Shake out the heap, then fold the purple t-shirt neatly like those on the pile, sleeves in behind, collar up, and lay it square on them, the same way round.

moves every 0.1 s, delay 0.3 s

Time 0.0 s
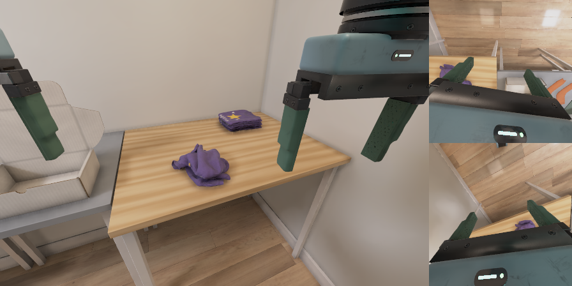C529 R536530293499600500401500484110e607505281 L439528291501600500401501484110e385505245 E491529

hold
R500498500e499502503 L500498500e500502503
R500493499e496506510 L500493499e500505508
R500488500e494505513 L500488499e500501509
R500483500e494498510 L500483500e501490504
R500478499501500500500e496487503 L500477500e503481499
R500474499e497479498 L500473499501500500500e504477498
R500473500e498476496 L500473499e504476497
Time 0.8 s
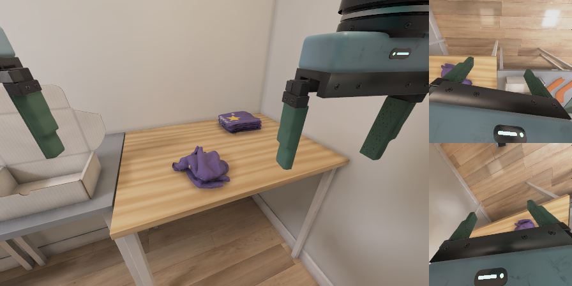C529 R536529294499600500401500484110e605511285 L439528291501600500401501484110e385510248 E491529

R500477500e499478496 L500478500e503478497
R500482500e500482497 L500483501e502481498
R500482500e500481497 L500482500e502481499
R500480500e500480497 L500479500e502480498
R500480500e500480497 L500479500e502479498
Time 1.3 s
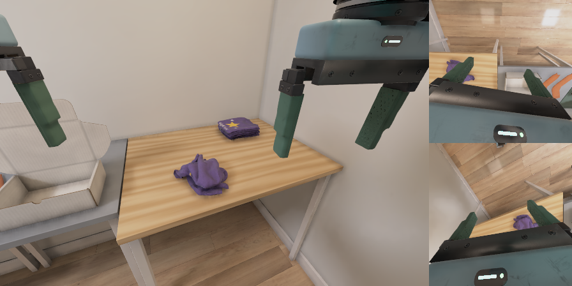C529 R536527296499600501401500484110e603512287 L438526294501600500401501484110e386509250 E491529

R500480500e500480497 L500480500e502479498
R500479500e500479497 L500480500e502479498
R500478500e500478496 L500478499e502478497
R500479500e500479496 L500478499e502479497
R500479500e500479496 L500479500e503479498
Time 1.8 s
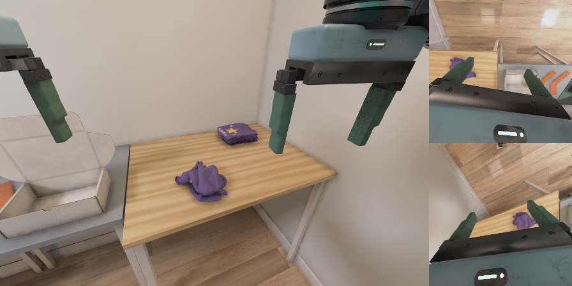C529 R535527299499600501401500484110e602511289 L438526297501600501401501484110e387508252 E491529

R500481500e500480497 L500481500e502480498
R500480500e500479496 L500480500e502479498
R500481500e500480497 L500481501e502480498
R500485501e501482496 L500486501e501480497
R500493502e501488497 L500494502499500500500e501487498
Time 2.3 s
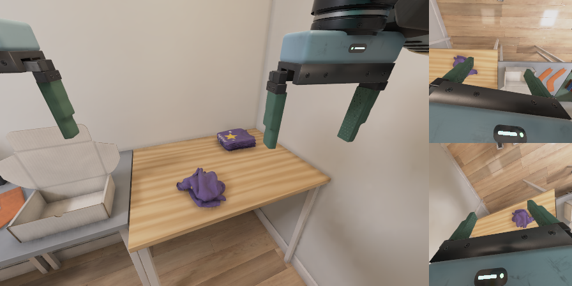C529 R534529304499600501401500484110e601513291 L437527301501600500401501484110e387510255 E491529

R500500502499500500500 L500500502
hold
L500499500
hold
hold
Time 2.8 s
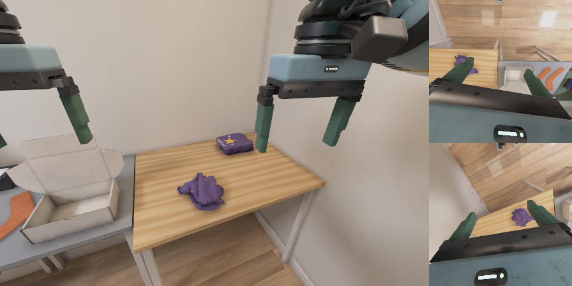C529 R534533309500600500401500484110e601515294 L436532307501600499401501484110e387512258 E491529

hold
B505497502
B514492506
B524487510
B534482513
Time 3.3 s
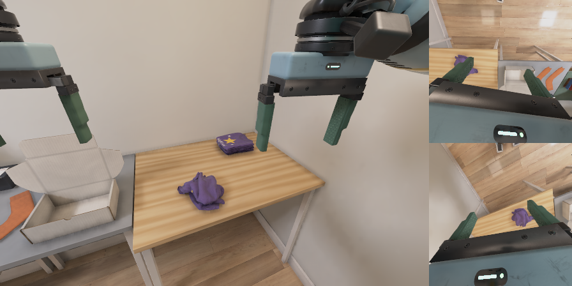C529 R534533309499600500401500484110e601515294 L436531306501600500401501484110e387512258 E491529

B542478516
B548474518
B553471521
B557470522
B558470523
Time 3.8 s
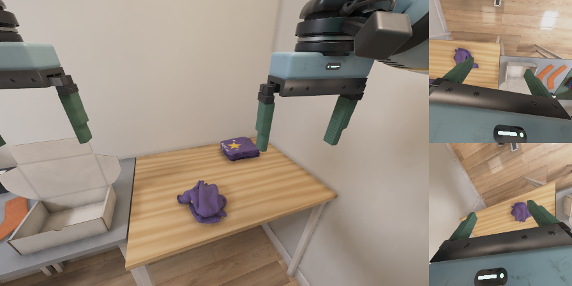C529 R534533309499600501401500484110e600515291 L436531306501600500401501484110e386512257 E491529

B558470522
B555471522
B551473520
B545476518
L499499498 B539479515
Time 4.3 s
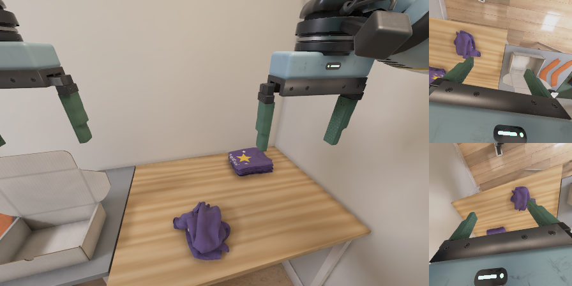C529 R534533309499600500401500484110e600515290 L436531306501600500401501484110e386512256 E491529

B530483512
B521489508
B511494504
hold
hold
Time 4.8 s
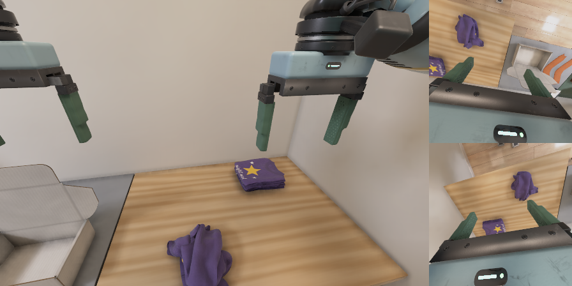C529 R534533309499600500401499484110e600515292 L436531306501600499401500484110e386512256 E491529

hold
hold
hold
hold
hold
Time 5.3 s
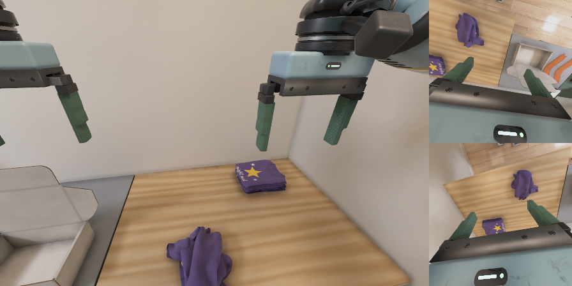C529 R534533309499600501401500484110e601515295 L436531306501600500401501484110e387512259 E491529

hold
R500500500 L500500500 E502509
E506532
E511560
E515580
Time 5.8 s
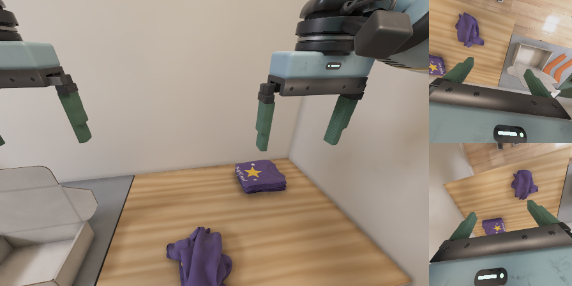C529 R534533309499600500401500484110e601515294 L436531306501600500401501484110e387512258 E491529

E515579
E511557
hold
hold
hold
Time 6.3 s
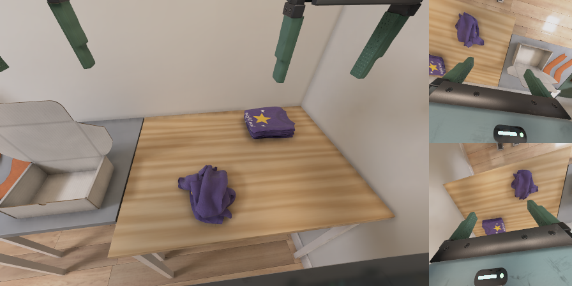C548 R539526310499600500401499490110e605508291 L441524313501600500400501490110e389505269 E494548

hold
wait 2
R497509503500500500495e501499499
R494518506500500500491e503498497
R493525508e502497497
R491530510500500500495e500502501
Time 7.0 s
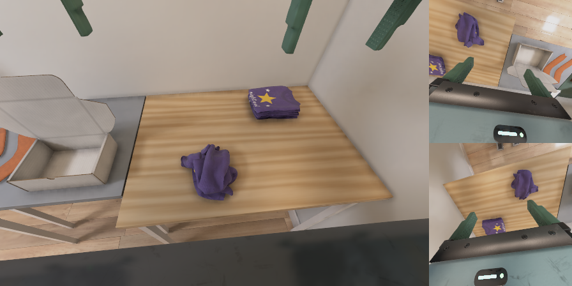C552 R540524310499600500400499491110e606506291 L442523315501600500400501492110e390503271 E495552

R490534512e498509506
R489539513500500500496e496514510
R488542514e494517512
R487543514500500500495e494518512
R486546515e490520514
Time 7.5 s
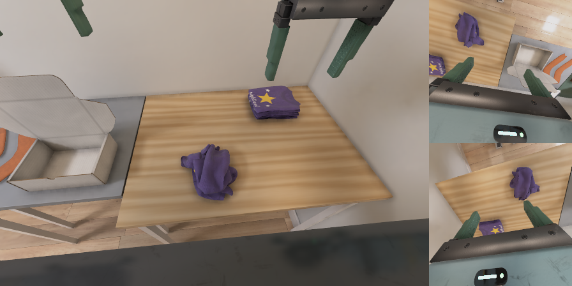C552 R536538315500600500400500491096e606507291 L442523315501600500400501492110e390503271 E495552

R485545515500500500496e490519513
R486548515e489522512
R486547516500500500496e489522512
R487545516e488521511
R487544515501499500495e485521511
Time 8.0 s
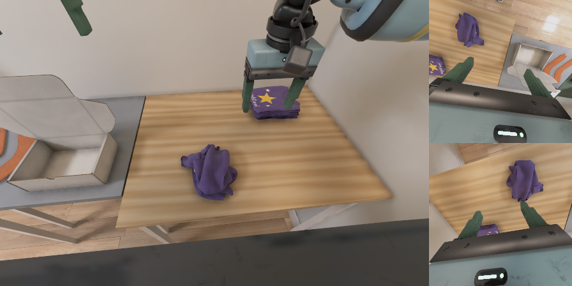C552 R528563323500600500400500491083e601518298 L442523315501600500400501492110e390503271 E495552

R487541514e487520509
R488540513500500501496e487520508
R489536511
R490532511500500500495
R492526509
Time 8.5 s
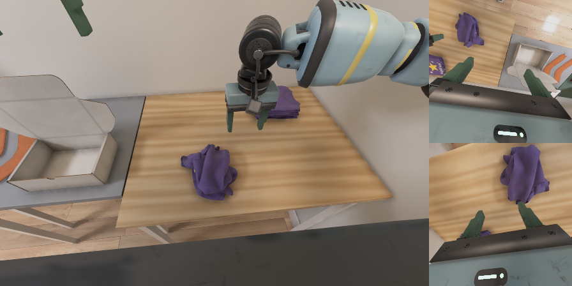C552 R521588332501600500400501491074e593529304 L442523315501600500400501492110e390503271 E495552

R494521507
R497511504
R499503501
hold
hold
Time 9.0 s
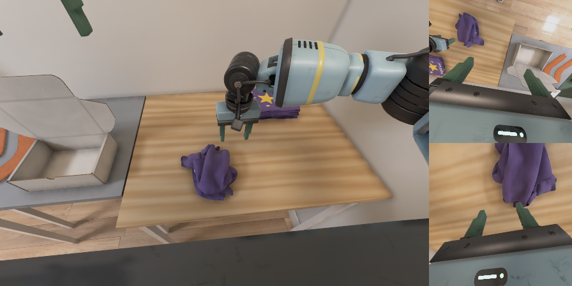C552 R516604337500600500400500491065e587538308 L442523315501600500400501492110e390503271 E495552

R499505500500500500497
R499511501500500500496
R499517501
R499520501
R498522501
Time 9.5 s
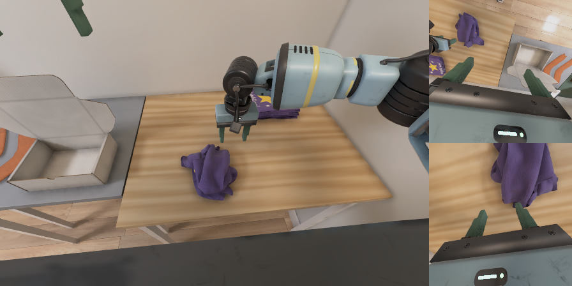C552 R516607337500600500400500491061e586539308 L442523315501600500400501492110e390503271 E495552

R498523502501500500497
R498525502
R498526501
R498525501
R498525502500500500496
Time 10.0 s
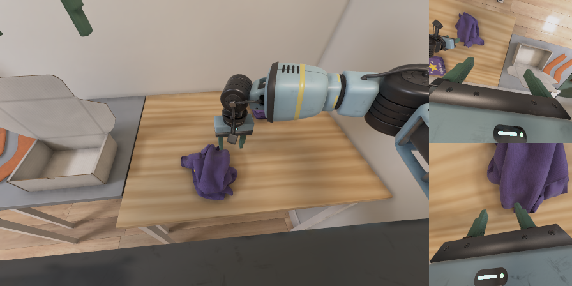C552 R515618338500600500400500491058e584545308 L442523315501600500400501492110e390503271 E495552

R498523501e494510500
R499520501e495508500
R499517501e496508500
R499514501e498507499
R500508500
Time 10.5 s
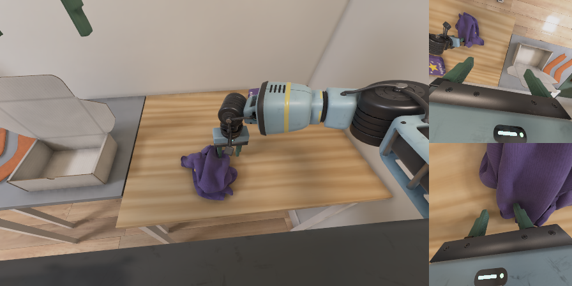C552 R514632339500600500400500491054e581552308 L442523315501600500400501492110e390503271 E495552

R500505500500500500500
hold
hold
hold
R501505499500500499492
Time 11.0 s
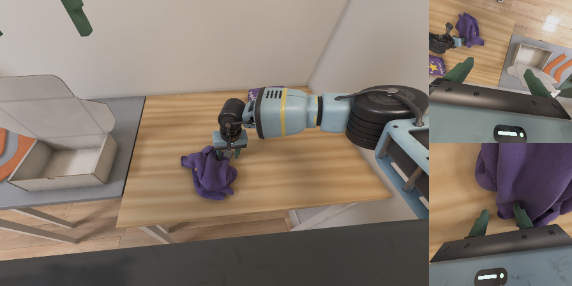C552 R513635340499600501400500491054e580555309 L442523315501600500400501492110e390503271 E495552

hold
R502505500
hold
R502505500500500499493
hold
hold
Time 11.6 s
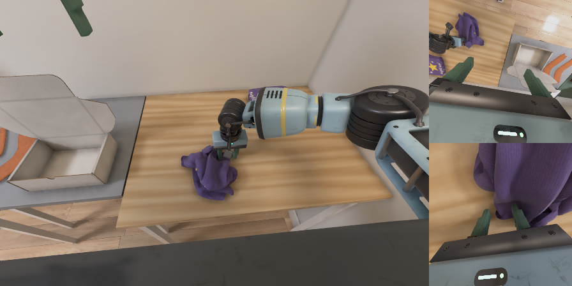C552 R513635340499600500400499491046e580555308 L442523315501600500400501492110e390503271 E495552

hold
R503505500500500498493
hold
hold
hold
R503505500500501499490
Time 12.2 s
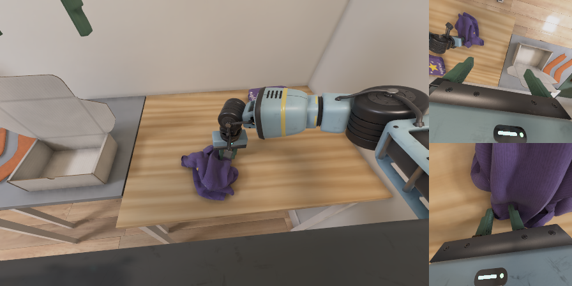C552 R513635340498600500400499490032e580555308 L442523315501600500400501492110e390503271 E495552

R503505500500501499490
R503505499500500498503
hold
R502505500500500499490
R502505500500500499490
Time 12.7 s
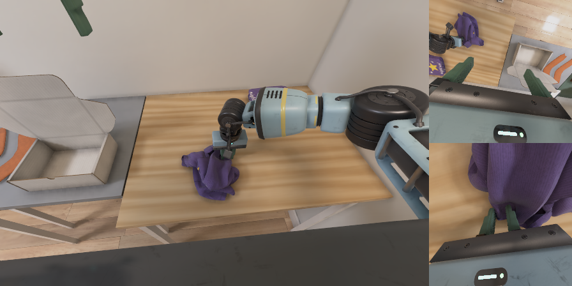C552 R513635340499600501400499491026e580555308 L442523315501600500400501492110e390503271 E495552

R503505499500500499494
R503505499
R503505499499500499494
hold
hold
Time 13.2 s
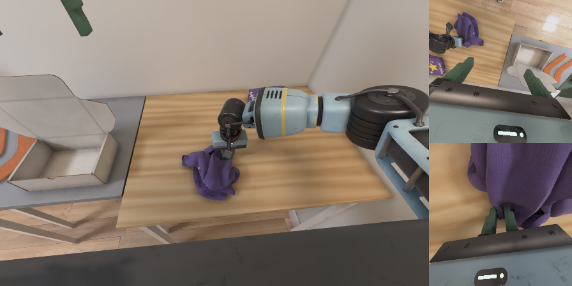C552 R513635340499600501400499491018e580555308 L442523315501600500400501492110e390503271 E495552

hold
R502505499500500499494
hold
hold
hold
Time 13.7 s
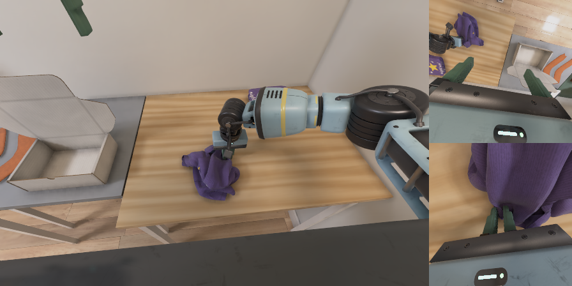C552 R513635340499600501400499491007e580555308 L442523315501600500400501492110e390503271 E495552

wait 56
R501500499
R501494498
R500487498
R500480499
R500477500
R499477499
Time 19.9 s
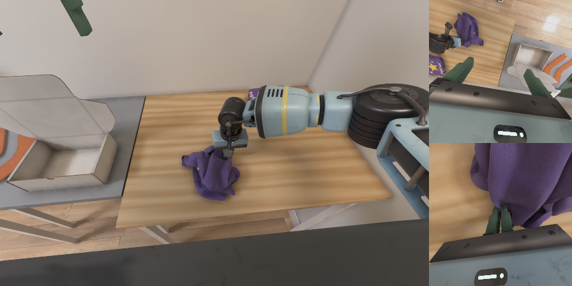C552 R513634339500600501400500491005e580554308 L442523315501600500400501492110e390503271 E495552

R499476499
R499475499
R498473499
R498472499
R498469499
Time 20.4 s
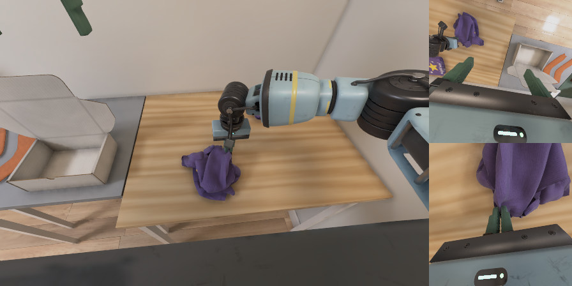C552 R513620339500600501400500491005e582548308 L442523315501600500400501492110e390503271 E495552

R498468498
R498466498499500499500e499480499
R498465498e498479499
R497464498e500480498
R498464498
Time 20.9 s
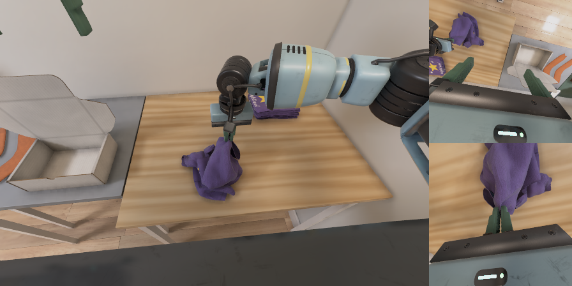C552 R512606338500600501400500491005e583540308 L442523315501600500400501492110e390503271 E495552

R498462499
R497462498
R497462498
R497462498
R497462498
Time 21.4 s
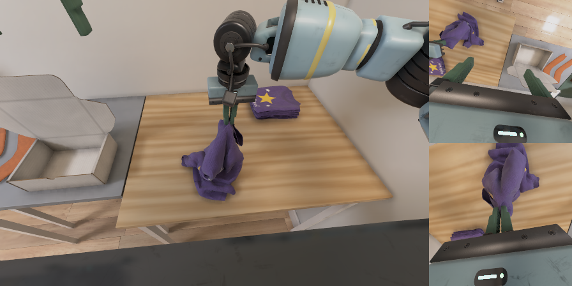C552 R511583337500600500400500491005e582529308 L442523315501600500400501492110e390503271 E495552

R497463498
R497463498e494479495
R497464498
R497466498
R497468499
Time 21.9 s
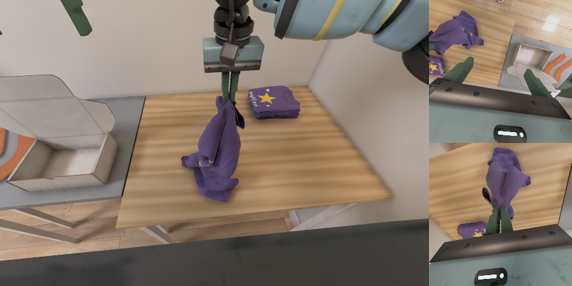C552 R509562335500600500400500491005e580519306 L442523315501600500400501492110e390503271 E495552

R498468499
R498470498e491480493
R498472498e491475490
R498474498e492480491
R498477499e492487494
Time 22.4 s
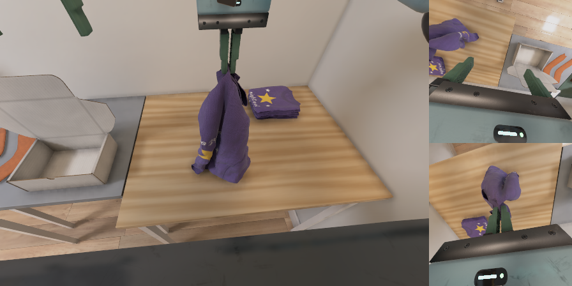C552 R508544334500600500400500491005e576510303 L442523315501600500400501492110e390503271 E495552

R498481500e492488494
R499488500e495490495
hold
hold
hold
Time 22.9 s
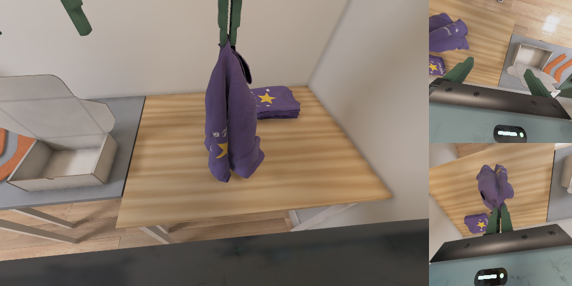C552 R507531334500600500400500491005e572500299 L442523315501600500400501492110e390503271 E495552

hold
hold
hold
hold
hold
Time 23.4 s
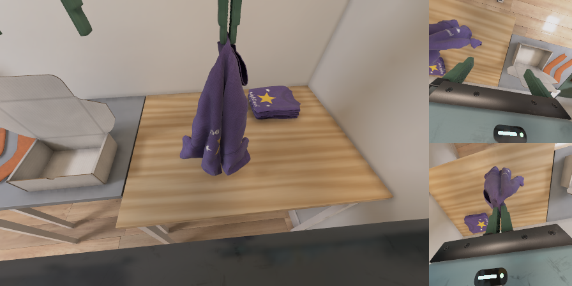C552 R507531334500600500400500491005e571499298 L442523315501600500400501492110e390503271 E495552

hold
hold
hold
hold
hold
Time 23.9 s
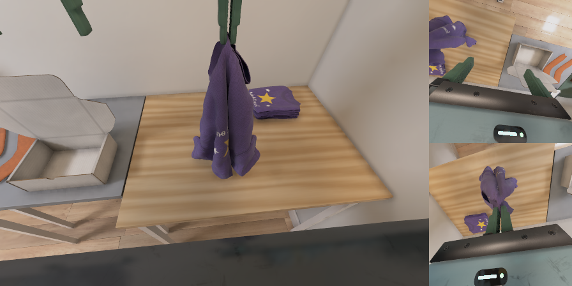C552 R507531334500600500400500491005e571499298 L442523315501600500400501492110e390503271 E495552

hold
hold
hold
hold
hold
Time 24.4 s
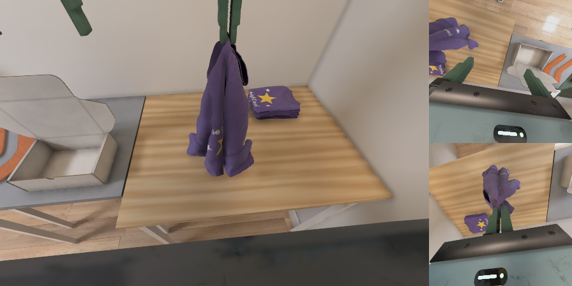C552 R507531334500600500400500491005e571499298 L442523315501600500400501492110e390503271 E495552

hold
hold
hold
hold
hold
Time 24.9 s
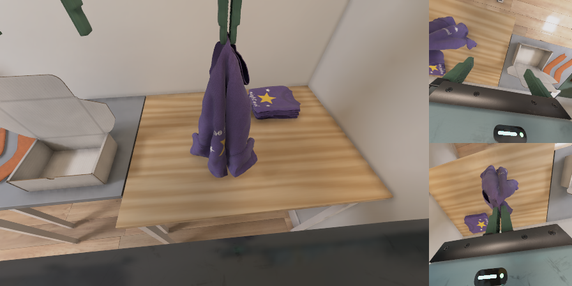C552 R507531334500600500400500491005e571499298 L442523315501600500400501492110e390503271 E495552

hold
hold
hold
hold
hold
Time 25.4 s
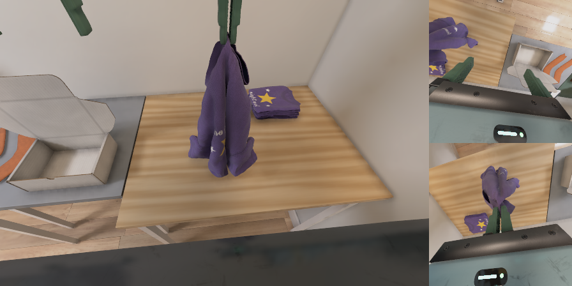C552 R507531334500600500400500491005e571499298 L442523315501600500400501492110e390503271 E495552

hold
hold
hold
hold
hold
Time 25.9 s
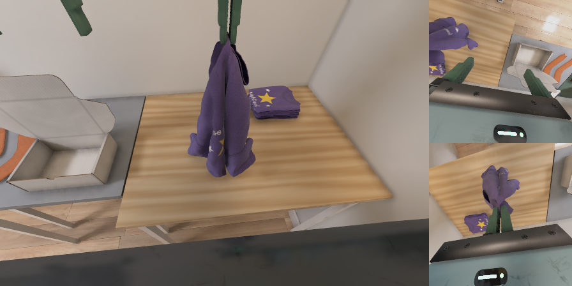C552 R507531334500600500400500491005e571499298 L442523315501600500400501492110e390503271 E495552

hold
hold
hold
hold
hold
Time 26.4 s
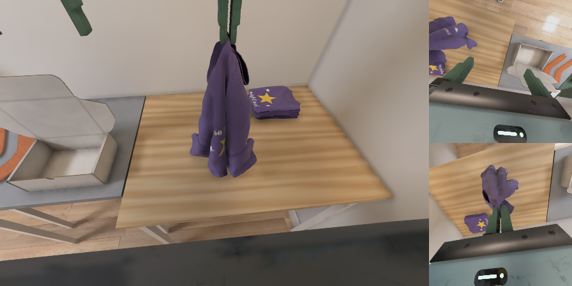C552 R507531334500600500400500491005e571499298 L442523315501600500400501492110e390503271 E495552

hold
hold
hold
hold
hold
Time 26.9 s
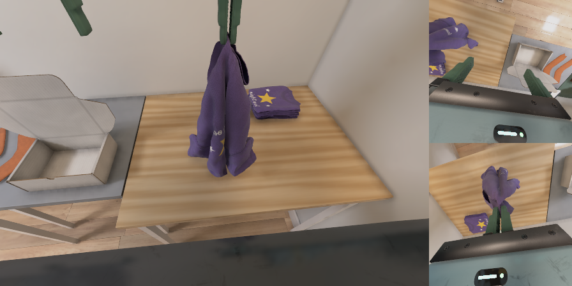C552 R507531334500600500400500491005e571499298 L442523315501600500400501492110e390503271 E495552

hold
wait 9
R500500500499497499500 L502502500498496497500e499498498
R500500500500494500500 L504504501495493495496e499496496
R499500500500493500500 L504505502494491494500e499495495
R500500500500494500500 L505506502494491493497e499495495
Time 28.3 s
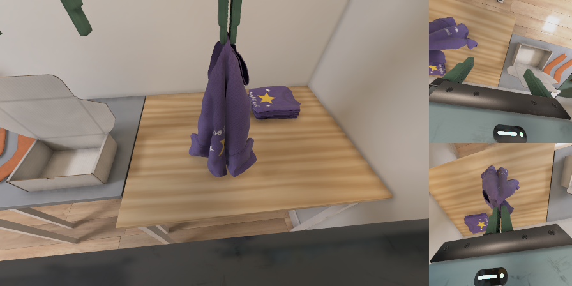C552 R507531334500600500400500491005e571499298 L442523315501600500400501492110e390503271 E495552

R500499500500494500500 L506506503495491493500e499499498
R500499500500494500500 L506506503495491494500e499504502
R500499500500493500500 L506508504494492494500e499506504
R500500500500493500500 L506508505495492493496
R500500500500494500500 L506509505495491493500
